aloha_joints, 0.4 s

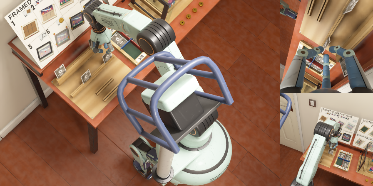R joints -7 33 87 -2 65 -2, 476 56 108, -23 -3 -97, 96 17 -23, 17, tips 0 -17 146, 14 9 147, -14 8 146. Torso joints 248. Base. Camera -124 543 1675, 20 -29 -94, -63 -77 10
[-0.118, 0.568, 1.524, -0.029, 1.126, -0.037, 0.12, 0.000, -0.017, 0.146, 0.014, 0.009, 0.147, -0.014, 0.008, 0.146, 0.248, 0.000, 0.000, 0.000]

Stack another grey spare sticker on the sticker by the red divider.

[-0.113, 0.597, 1.567, -0.030, 1.053, -0.039, 0.05, 0.000, -0.013, 0.146, 0.010, 0.006, 0.147, -0.010, 0.006, 0.146, 0.248, 0.000, 0.000, 0.000]
